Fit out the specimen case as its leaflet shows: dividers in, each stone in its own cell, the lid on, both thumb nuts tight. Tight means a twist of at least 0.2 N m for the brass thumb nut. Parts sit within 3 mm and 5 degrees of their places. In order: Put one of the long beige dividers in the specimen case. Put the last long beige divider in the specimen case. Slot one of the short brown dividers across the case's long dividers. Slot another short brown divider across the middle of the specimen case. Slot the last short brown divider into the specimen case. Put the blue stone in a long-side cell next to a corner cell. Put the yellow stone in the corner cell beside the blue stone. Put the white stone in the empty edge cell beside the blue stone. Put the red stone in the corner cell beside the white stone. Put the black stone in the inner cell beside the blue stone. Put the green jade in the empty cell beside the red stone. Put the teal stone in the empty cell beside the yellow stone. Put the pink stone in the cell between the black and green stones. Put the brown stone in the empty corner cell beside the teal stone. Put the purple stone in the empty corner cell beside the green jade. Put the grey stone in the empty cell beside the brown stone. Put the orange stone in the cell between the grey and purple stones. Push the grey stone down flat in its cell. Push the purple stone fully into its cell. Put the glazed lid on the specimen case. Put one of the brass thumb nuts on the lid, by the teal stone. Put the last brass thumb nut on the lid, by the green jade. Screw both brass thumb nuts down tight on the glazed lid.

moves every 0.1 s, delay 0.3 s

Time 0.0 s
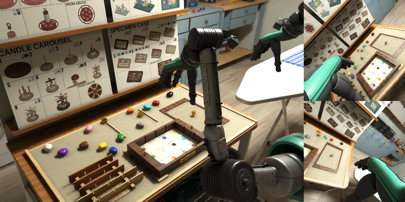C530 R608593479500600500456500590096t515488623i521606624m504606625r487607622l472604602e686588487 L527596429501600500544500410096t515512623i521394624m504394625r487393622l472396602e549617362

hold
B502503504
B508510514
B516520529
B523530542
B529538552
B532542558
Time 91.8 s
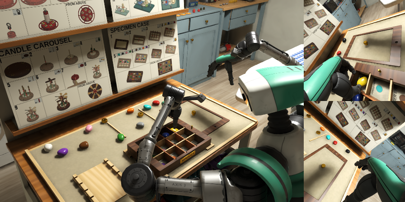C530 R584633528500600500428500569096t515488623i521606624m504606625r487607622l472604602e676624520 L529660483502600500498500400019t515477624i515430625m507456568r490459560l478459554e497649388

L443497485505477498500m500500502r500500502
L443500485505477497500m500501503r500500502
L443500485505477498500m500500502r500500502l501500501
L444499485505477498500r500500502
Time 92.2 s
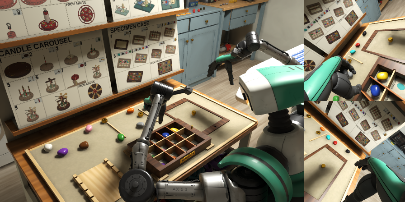C530 R584633528500600500428500569096t515488623i521606624m504606625r487607622l472604602e677624520 L506653477505599509532507405019t515476624i515429625m506456572r490459563l478460558e496646376

L444499484504477498500m500500501
L444500485504477498500l500501501e501497488
L444500485505477498500
L444499485505477499500
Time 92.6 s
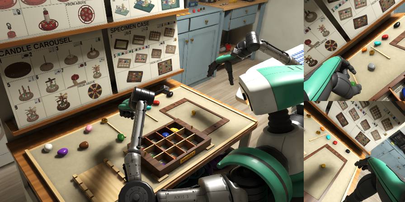C530 R584633528500600500428500569096t515488623i521606624m504606625r487607622l472604602e677624520 L485653473505599516558511419019t515476624i515429625m506456574r490459565l479460559e496647370

L444499485505477499500
L444500486505477498500
L444500486505477498500
L444499486505477499500
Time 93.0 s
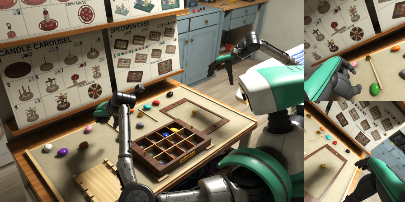C530 R583632528500600500428500569096t515488623i521606624m504606625r487607622l472604602e677624520 L461653467501597523581513443018t515476624i515429625m506457574r490459566l478461560e496646366

L444499486505477499500e498494514
L445500486505477498500
L444500486505477498500
L445502487505477499500
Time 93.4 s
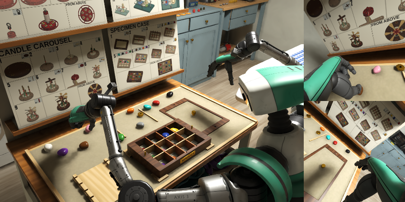C530 R583633528500600500428500569096t515488623i521606624m504606625r487607622l472604602e677624520 L434654461495595530597512477018t515476624i515429625m506457574r490459566l478461560e496645371

L450510489504477499500
L458519491504479499500
L474524495503483500500
L488522498502488500500
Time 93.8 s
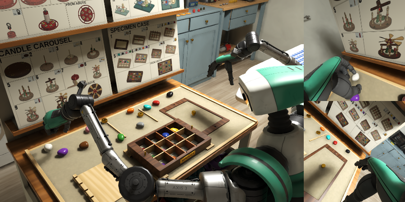C530 R583633528500600500428500569096t515488623i521606624m504606625r487607622l472604602e677624520 L411655456488593534599509510018t515476624i515429625m506457574r490459566l478461560e496642383

L497514500501494501500
hold
hold
L500500500500500500500
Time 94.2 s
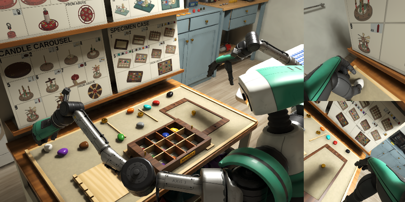C530 R583633528500600500428500569096t515488623i521606624m504606625r487607622l472604602e677624520 L404664455484593534596507527018t515476624i515429625m506457574r490459566l478461560e496643388

L500500500
hold
hold
hold
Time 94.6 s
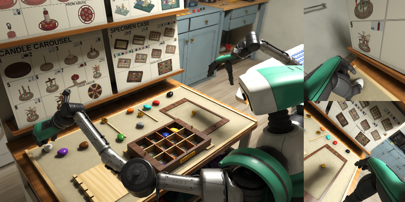C530 R583633528500600500428500569096t515488623i521606624m504606625r487607622l472604602e677624520 L404664455483592534596508528018t515476624i515429625m506457574r490459566l478461560e496644388

L501502501t500507500i500494500
L501505501
L500510501
L500514500501500500500
L500516500
L500515499
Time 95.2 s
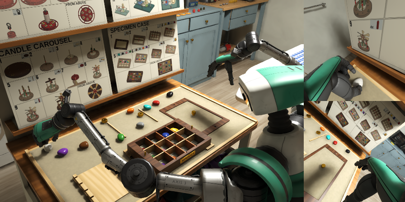C530 R584633528500600500428500569096t515488623i521606624m504606625r487607622l472604602e677624520 L404666455483592534596508528026t515482624i515424625m506457574r490459566l478461560e496645388

L500510499
L500506499
L500502500
hold
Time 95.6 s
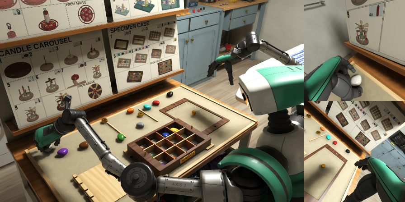C530 R583633528500600500428500569096t515488623i521606624m504606625r487607622l472604602e677624520 L404672455483592535596507528028t515483624i515423625m506457574r490459566l478461560e496648387

hold
Lt500495501i500505500
L500501500
Lt500495500i500505500
Lt500494500i500505500
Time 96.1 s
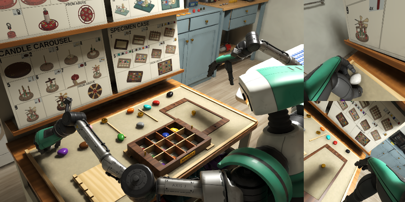C530 R584633528500600500428500569096t515488623i521606624m504606625r487607622l472604602e677624520 L404673455483592535596507528027t515483624i515424625m506457574r490459566l478461560e496648387

Lt500494500i500505500
Li500505500
Lt500493499i500506500
Lt500492499i500506500
